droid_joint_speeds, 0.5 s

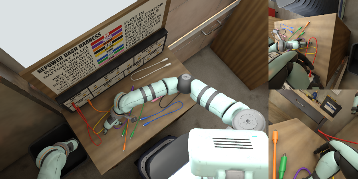R joints 74 13 -65 79 98 -64 3, 420 167 11, -16 6 -99, 6 100 5, 58, tips 14 -11 103, 12 84 105, 5 37 62. L joints 82 103 -72 120 123 -66 -68, 465 358 166, 57 30 -76, 22 84 50, 10, tips 15 -23 90, 15 -56 91, 5 -36 62. Torso joints 209. Base. Camera 242 160 1075, 25 -18 -95, -60 -80 0

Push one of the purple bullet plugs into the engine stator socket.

[0.02, -0.04, 0.00, -0.04, 0.00, 0.00, 0.00, 0.33, 0.001, 0.019, 0.006, 0.000, 0.000, 0.000, 0.000, 0.000, 0.000, 0.00, 0.00, 0.00, 0.00, 0.00, 0.00, 0.00, 0.87, 0.000, 0.000, 0.000, 0.000, 0.000, 0.000, 0.000, 0.000, 0.000, 0.000, 0.000, 0.000, 0.000]
